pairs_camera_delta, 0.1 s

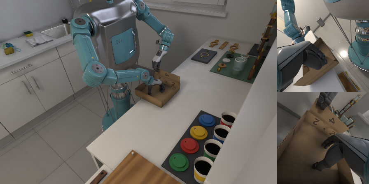R 116 4 1138, 8 77 63, 86 -37 34, 71, tips 15 2 124, 21 88 125, 4 87 125. L 133 -160 1203, 10 76 64, 64 -54 54, 0, tips 16 -44 121, 20 -54 124, 5 -55 123. Base. Camera 743, -7 -77 -63

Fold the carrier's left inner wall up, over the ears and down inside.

R: position x=-3 y=+12 z=+7 rotation rx=-0.2 ry=-0.3 rz=+0.4 grip=-15 thumb thumb_x=+1 thumb_y=+6 thumb_z=+0 index index_x=+0 index_y=-1 index_z=+1 middle middle_x=+0 middle_y=+1 middle_z=+1 | L: position x=+1 y=+1 z=+0 rotation rx=+0.6 ry=+0.0 rz=-0.2 thumb thumb_x=+4 thumb_y=-30 thumb_z=-17 index index_x=-1 index_y=+23 index_z=-12 middle middle_x=+0 middle_y=+9 middle_z=-4 | base forward=+0 left=+0 turn_left=+0.0
